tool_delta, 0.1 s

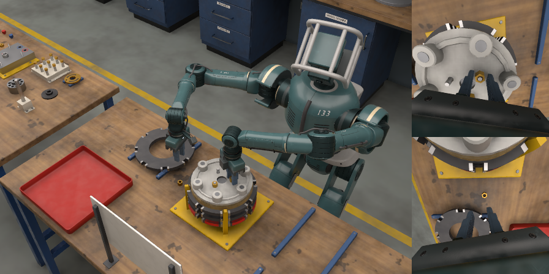R -148 1333 1342, 0 100 0, -48 0 -87, 29. L 58 1310 1191, 0 100 -2, 43 -2 -90, 29. Base. Camera 1490, -2 68 74, 100 3 0

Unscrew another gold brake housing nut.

R497474456500500480499 L501500500500500559500 B500500500
